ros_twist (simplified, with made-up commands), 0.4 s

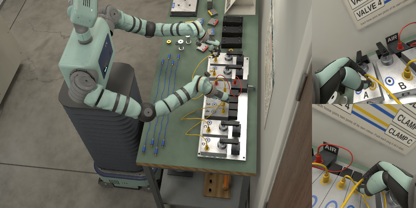R 649 -26 97, 9 29 -95, 96 -29 0, 4, tips 12 27 104, 13 51 105, 5 36 62. L 585 277 96, 10 -29 -95, -95 -32 0, 2, tips 13 -28 104, 13 -50 106, 6 -37 62. Base. Camera 687 -1132 1615, -20 56 -80, 98 16 -13

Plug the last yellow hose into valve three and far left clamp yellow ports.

right_twist: {linear: {x: 0.001, y: -0.002, z: -0.021}, angular: {x: 0.00, y: 0.00, z: 0.00}}
right_gripper: {position: 0.000}
right_thumb: {thumb_x: 0.003, thumb_y: 0.017, thumb_z: -0.006}
right_index: {index_x: 0.004, index_y: -0.018, index_z: -0.006}
right_middle: {middle_x: 0.000, middle_y: 0.000, middle_z: -0.004}
left_twist: {linear: {x: 0.000, y: 0.002, z: -0.021}, angular: {x: 0.00, y: 0.00, z: 0.00}}
left_gripper: {position: 0.000}
left_thumb: {thumb_x: 0.003, thumb_y: -0.024, thumb_z: -0.009}
left_index: {index_x: 0.005, index_y: 0.024, index_z: -0.010}
left_middle: {middle_x: 0.000, middle_y: -0.001, middle_z: -0.007}
cmd_vel: {linear: {x: 0.000, y: 0.000}, angular: {z: 0.000}}
